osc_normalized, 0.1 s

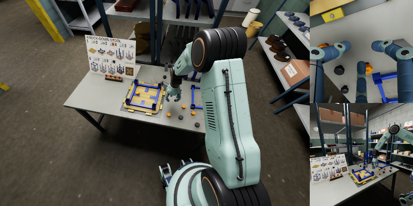R 500 -32 87, 0 1 -100, 32 -95 -1, 42, tips 0 -29 146, 25 14 147, -25 15 147. Base. Camera 42 195 783, 54 -12 -84, -21 -98 0

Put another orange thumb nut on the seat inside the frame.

[-0.074, -0.121, -0.030, -0.009, 0.002, 0.085, 0.42, 0.000, 0.000, 0.000, 0.000, 0.000, 0.000, 0.000, 0.000, 0.000, 0.000, 0.000, 0.000]
